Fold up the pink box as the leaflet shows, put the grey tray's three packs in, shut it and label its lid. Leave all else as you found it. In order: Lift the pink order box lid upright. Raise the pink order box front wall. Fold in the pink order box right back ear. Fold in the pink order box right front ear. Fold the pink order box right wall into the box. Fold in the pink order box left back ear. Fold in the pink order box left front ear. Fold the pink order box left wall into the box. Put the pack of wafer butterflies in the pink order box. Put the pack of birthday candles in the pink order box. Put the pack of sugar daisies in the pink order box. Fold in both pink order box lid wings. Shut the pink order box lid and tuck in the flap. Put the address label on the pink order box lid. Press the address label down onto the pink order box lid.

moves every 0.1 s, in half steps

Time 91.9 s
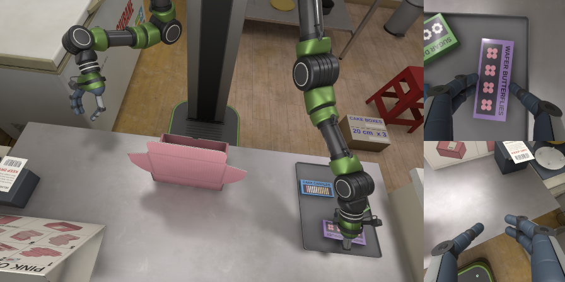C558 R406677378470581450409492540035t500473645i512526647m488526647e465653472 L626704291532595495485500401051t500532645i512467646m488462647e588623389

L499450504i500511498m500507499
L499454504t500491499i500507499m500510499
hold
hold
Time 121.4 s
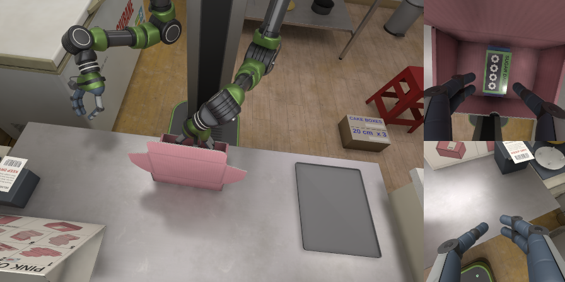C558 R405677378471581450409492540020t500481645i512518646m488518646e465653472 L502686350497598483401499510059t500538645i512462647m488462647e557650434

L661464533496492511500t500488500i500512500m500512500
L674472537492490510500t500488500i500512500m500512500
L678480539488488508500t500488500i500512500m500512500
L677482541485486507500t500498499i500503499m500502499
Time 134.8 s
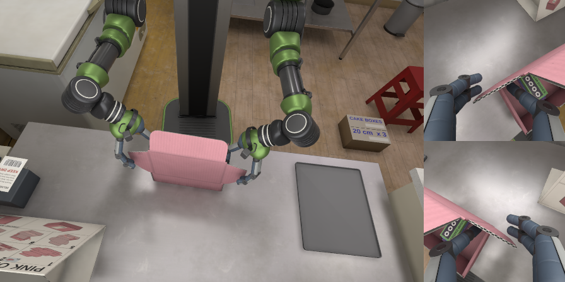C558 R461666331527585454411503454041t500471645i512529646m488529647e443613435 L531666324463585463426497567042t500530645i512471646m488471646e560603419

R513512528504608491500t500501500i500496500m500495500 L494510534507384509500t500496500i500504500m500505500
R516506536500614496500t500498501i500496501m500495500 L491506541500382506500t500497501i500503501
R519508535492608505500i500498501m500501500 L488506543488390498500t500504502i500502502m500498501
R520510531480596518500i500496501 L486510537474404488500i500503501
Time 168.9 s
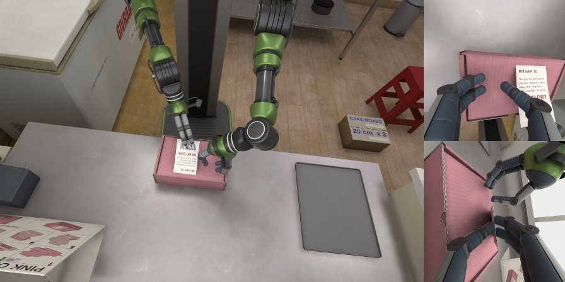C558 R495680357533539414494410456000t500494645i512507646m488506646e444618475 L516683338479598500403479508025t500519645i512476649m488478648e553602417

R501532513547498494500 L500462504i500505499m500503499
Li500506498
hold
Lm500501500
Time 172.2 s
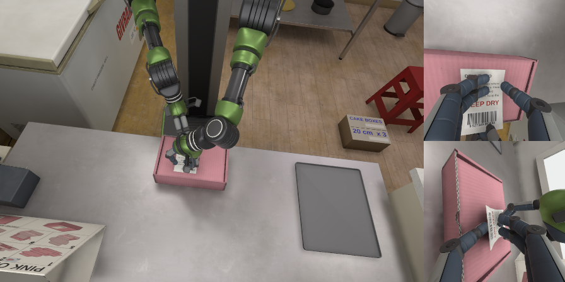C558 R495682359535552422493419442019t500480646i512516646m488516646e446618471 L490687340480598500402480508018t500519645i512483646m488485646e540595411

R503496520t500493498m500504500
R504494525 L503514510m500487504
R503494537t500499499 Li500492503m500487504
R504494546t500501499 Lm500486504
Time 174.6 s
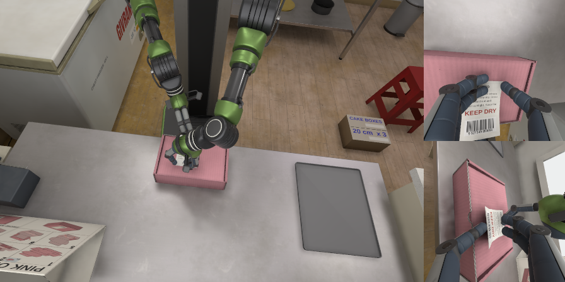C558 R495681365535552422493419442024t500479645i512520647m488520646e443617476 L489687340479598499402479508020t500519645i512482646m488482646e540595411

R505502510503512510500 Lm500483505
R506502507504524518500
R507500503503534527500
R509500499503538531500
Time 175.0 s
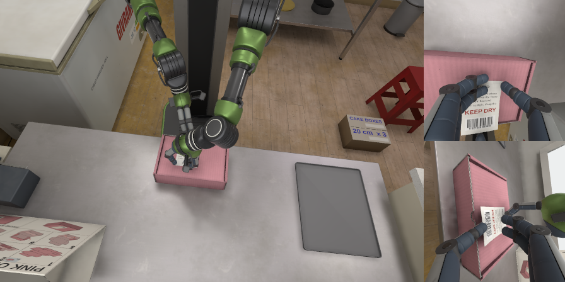C558 R496681367524556421493419441024t500479645i512520647m488520646e443618475 L489687340479598499402479508021t500519645i512482647m488482646e540595411

R509498499503540533500
R510498497503538531500 Li500492503
R506498500502530524500
R504498500
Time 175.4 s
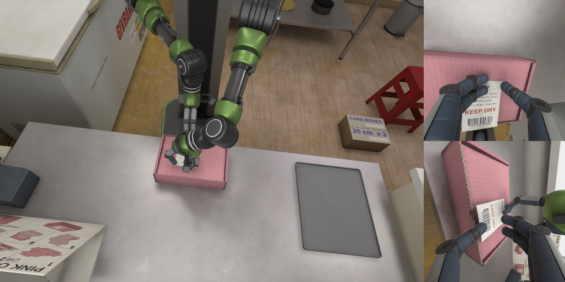C558 R496682367501559419495419441024t500479645i512520647m488520646e445618469 L489687340479598499402479508020t500519645i512482647m488482646e540595411

Lm500482505
hold
hold
hold
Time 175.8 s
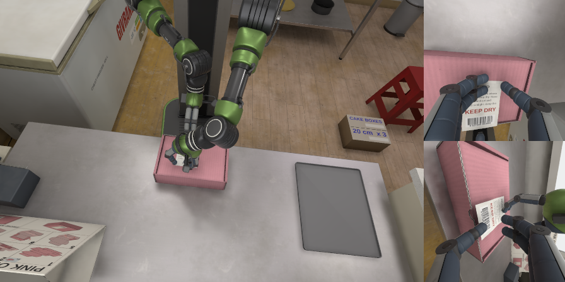C558 R496681367494559419495419441024t500479645i512520647m488520646e446618467 L489687340479598499402479508020t500519645i512482647m488482647e540595411

R477498493519498494500 Lm500482504
R454498487538496491500t500503499i500497499m500497499
R433496479554492486500t500502500i500498500m500498500
R426496476561492485500t500504499i500497499m500497499
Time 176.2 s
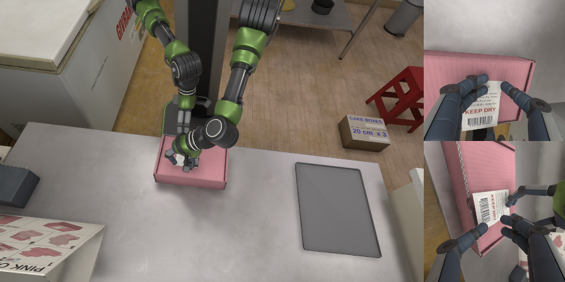C558 R489682365498573432494432427020t500481645i512518646m488518646e448618466 L489687340479598499402479508020t500519645i512482647m488482647e540595411

R424496476564490483500t500508497i500494498m500494498
R428498475559492484500t500501500i500499500m500499500
R447512476545494487500t500504499i500496499m500497499
R468526477t500496502i500503501m500503501
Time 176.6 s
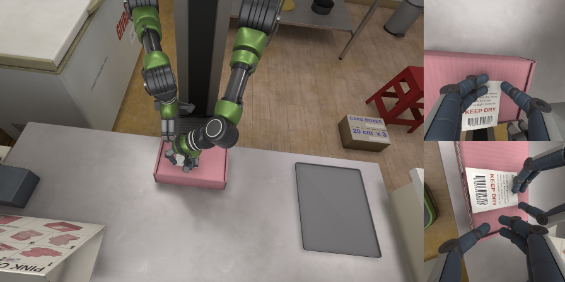C558 R479683361507589456493456410013t500485644i512515645m488515645e451617454 L489687340479598499402479508020t500519645i512482647m488482647e540595411

R487532484m500503501
R495532490i500503501
R500528496 Lm500481504
R501526498
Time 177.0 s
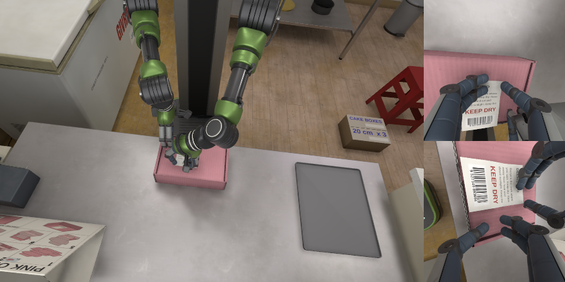C558 R478687360508591459493460409018t500483645i512518646m488518646e452616449 L489687340479598499402479508020t500519645i512482647m488482647e540595411

Li500492502
Rt500497501
Rt500495502
Rt500493503
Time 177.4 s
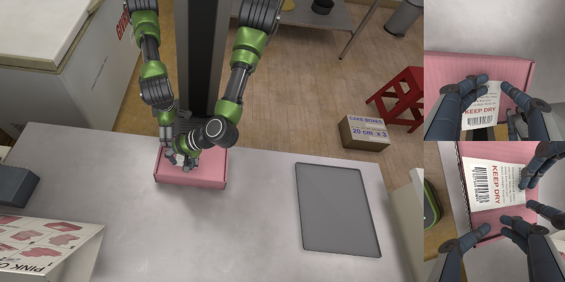C558 R478688360508591459493460409015t500485643i512518646m488518646e452616449 L489687339479598499403479508021t500519645i512481647m488482647e540595411

Rt500492504 Li500493502
Rt500491504
hold
Rt500490504 L507514509496500500500
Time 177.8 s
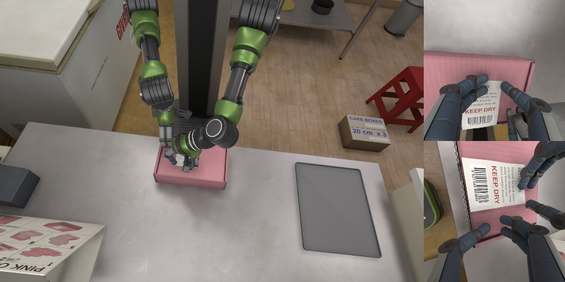C558 R478688360508591459493460409016t500485643i512518646m488518646e452616449 L489687339479598499403479508021t500519645i512481647m488482647e540595411

Rt500489505 L507512511491500501500
Rt500488505 L507510511485500501500
Rt500488505 L507508511484500503500i500494501
Rt500487505 L506508507487500501500m500482503
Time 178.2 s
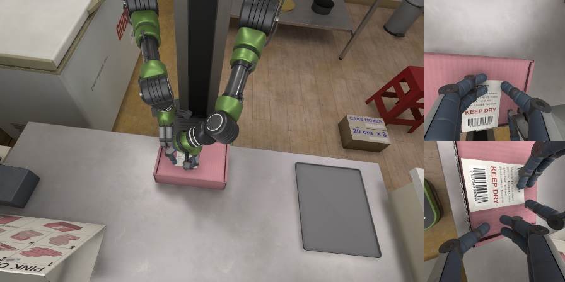C558 R478687360508591459493460409017t500484645i512518646m488518646e452616449 L489687340479597492403479510023t500519645i512478648m488481647e541600417

Li500497500
Rt500486504 L504510500i500499500
Rt500486504 L504510495i500501499
L503510493i500504499
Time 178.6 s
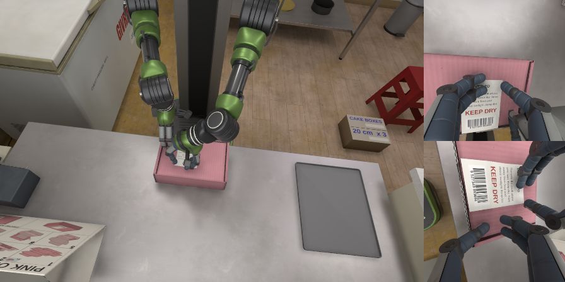C558 R478687360508591459493460409017t500483645i512518646m488518646e452616449 L490687340479597490403480510023t500519645i512477647m488481646e542601419

Rt500485504 L504508491i500504499m500484504
Li500504499
Rt500484504
Li500502500m500485504
Rt500483504 Lm500486504
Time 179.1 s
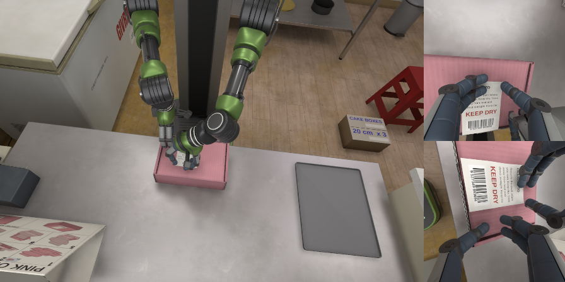C558 R478687360508591459493460409018t500483645i512518646m488518646e452616449 L490687339479597490403480510022t500519645i512481647m488480646e542601418

hold
Rt500483504 Lm500487504
Rt500483504
L501510496
Rt500482504 L502510494m500488504
L501510492
L502510490
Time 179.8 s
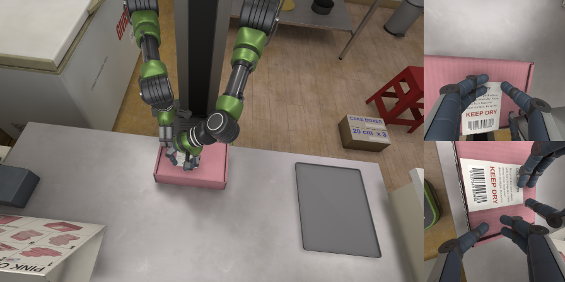C558 R478687360508591459493459409019t500482645i512518646m488518646e452616449 L490687339479597490403480510021t500519645i512482647m488480647e542600417

Rt500482504 L500512489
Rt500481504 L502512490m500489504
hold
hold
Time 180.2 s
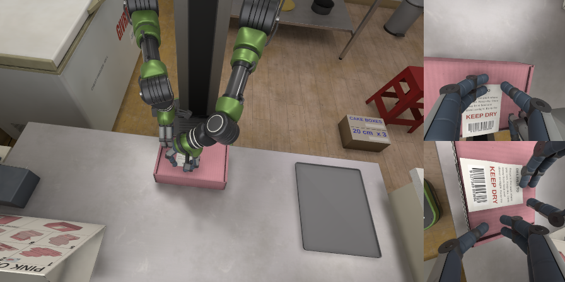C558 R478687360508591459493459409019t500482645i512518646m488518646e452616449 L490687338479597490403480510021t500519645i512482647m488481647e541599415

hold
hold
hold
Lm500488505
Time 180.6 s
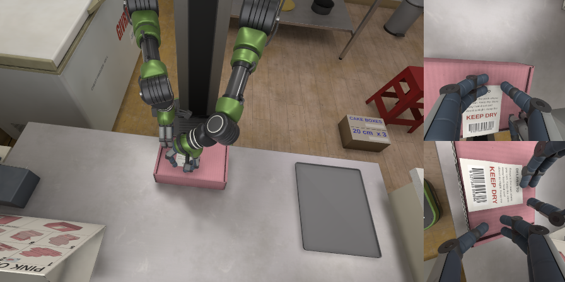C558 R478687360508591459493459409019t500482645i512518646m488518646e452616449 L490687337479597490403480510021t500519645i512482647m488482646e541598415

Rt500481503 L500508500
L500498500
L500486500m500488504
Rt500481504 L501474498m500489503
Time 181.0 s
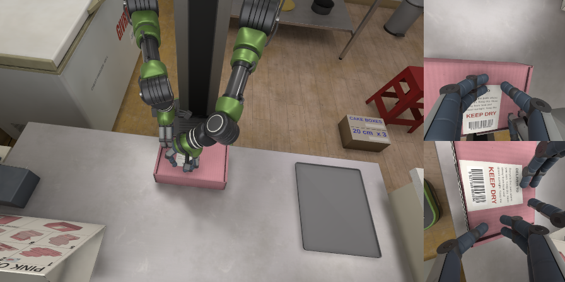C558 R478687359508591459493459409020t500481645i512518646m488518646e452616448 L490686337479597490403480510022t500519645i512482647m488480649e541599416

R500520504 L507468498
L536472501504500501500m500501499
L572482501507500503500m500508497
L600492501512500502500m500510496
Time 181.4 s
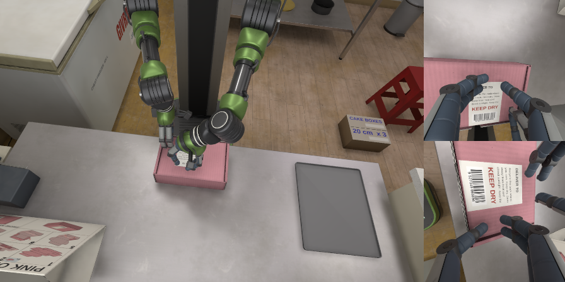C558 R478687359508591459493460409020t500481645i512518646m488518646e452616449 L494682337478597491403479510024t500519645i512482647m488474650e544602419

Rt500481505 L613498500514500503500
L616500499514500503500
L611502499514500503500
L582512499
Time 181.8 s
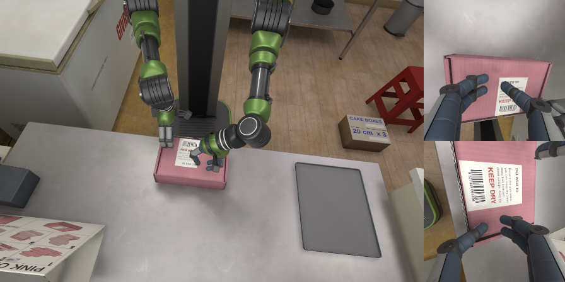C558 R478687359508591459493460409020t500481645i512518646m488518646e452616449 L509681337476597497403477508021t500519645i512482647m488481647e551602417

L547522500
L519526501
L506526500
L503522499
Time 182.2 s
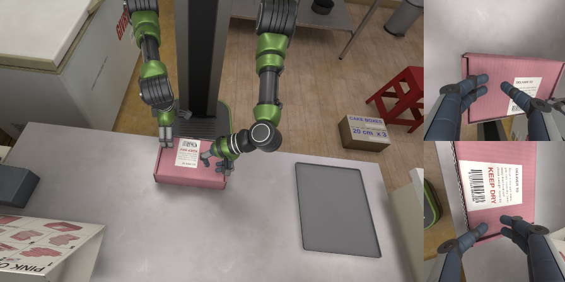C558 R478687359507591459493460409020t500481645i512518646m488518646e452616449 L517684337476597500403476508021t500519645i512482647m488481647e554600415

L500520500
Rt500482504 L499516502
hold
hold
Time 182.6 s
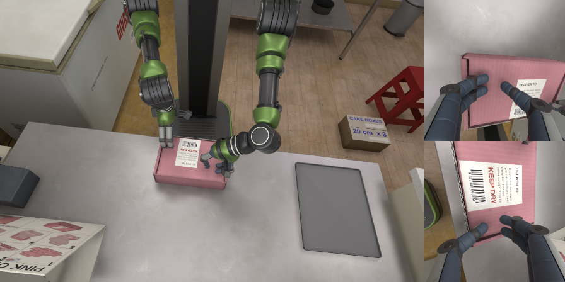C558 R478687359507591459493460409020t500481645i512518646m488518646e452616449 L517687337476597500403476508020t500519645i512483646m488482646e553598413

Rt500482505
hold
Rt500481505
R501520503
R501510503 Li500498501
R501498503t500477503i500504500m500504500
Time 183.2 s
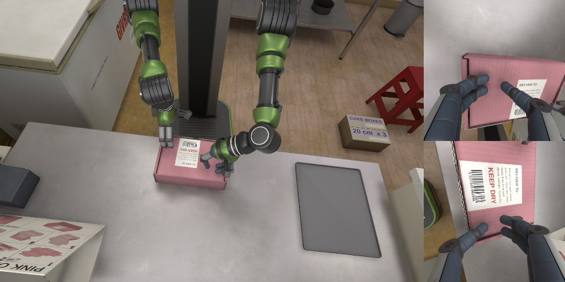C558 R478686359507591459493460409020t500480647i512518646m488518646e452616449 L517687337476597500403476507020t500519645i512483646m488482646e553598413

R502486501500500500500t500467500i500512500m500512500
R501478503501500503500t500457496i500520500m500520500 Lm500499501
R504478508503502503500t500451491i500526500m500526500
R506484513503502503500t500453488i500528500m500528500
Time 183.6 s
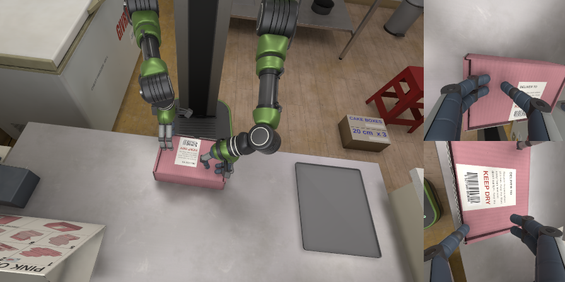C558 R479683359506591460493460408081t500441644i512539647m488539647e452616448 L517687337476597500403476507017t500519645i512485646m488485646e553599413

R511490517503502503500t500458486i500529500m500529500 Li500495502
R515496518505502504500t500464486i500526500m500526500 Li500494502m500496502
R516498519t500479493i500521500m500521500 L501502503i500493502m500495502
R520500516503502503500t500501504 Li500493502
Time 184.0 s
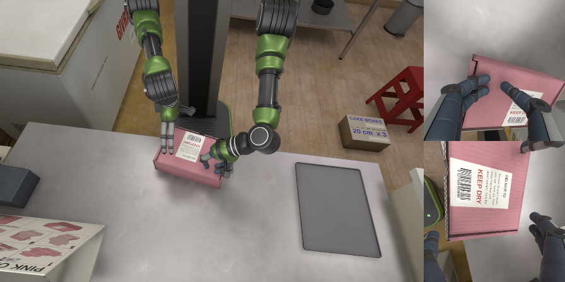C558 R481682361504592462492462408126t500402631i512571647m488571647e452616449 L517687337476597500403476508018t500519645i512484646m488484646e553599413

R522498515503500503500t500519513 Li500492502m500494502
R525500514505500504500t500521513i500502500 Li500492503
R527500514505500504500 Lm500493502
R529500513505502504500 Li500492503
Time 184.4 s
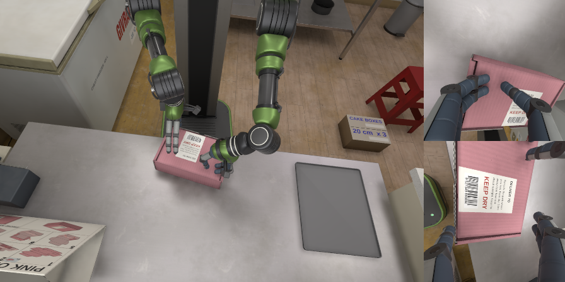C558 R484682363503593464493464407126t500422644i512574647m488574647e453616449 L517687337476597500403476508018t500519645i512484646m488484646e553599413

R529504513t500503501 Li500491503m500493502
R530508511503502503500 Lm500493502
R529510507503502503500
R528512500505502504500 Li500490503m500493502
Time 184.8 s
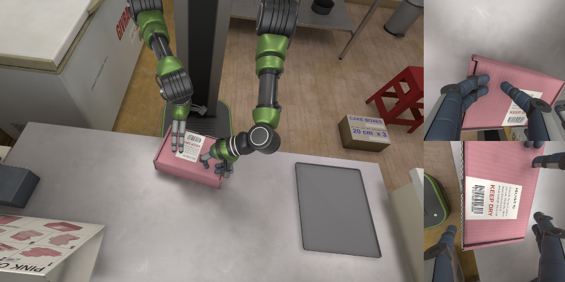C558 R489683365500594466493466406126t500425645i512575647m488574647e455616448 L517687337476597500403476508019t500519645i512484646m488483646e553599413

R527512497 Lm500492502
R526514495506500502500
R524514494506500502500
R522512491 Li500489502
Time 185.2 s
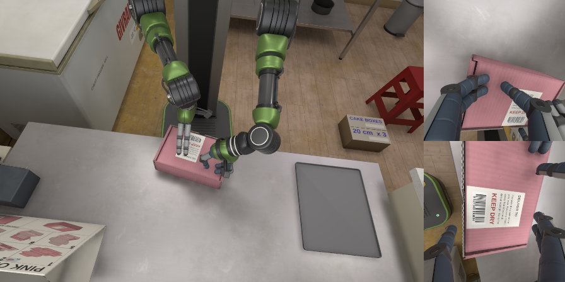C558 R492686364499595468493468405126t500425645i512575647m488574647e457615444 L517687337476597500403476508019t500519645i512483646m488482646e553599413

R519512494
R517512494
R515512495
R512512496 Li500490503
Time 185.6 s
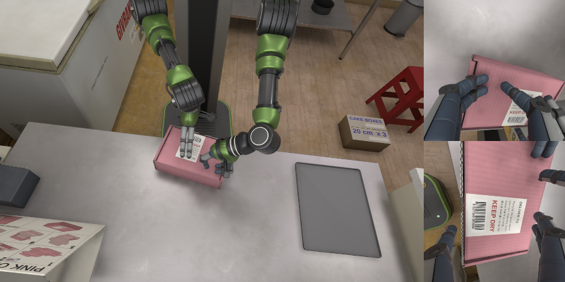C558 R495688363498595469493469405126t500425645i512575647m488574647e459614441 L517687337476597500403476508020t500519645i512482646m488482646e553599413

R510512495
R506512496 Lm500492502
R504512495
R501512496
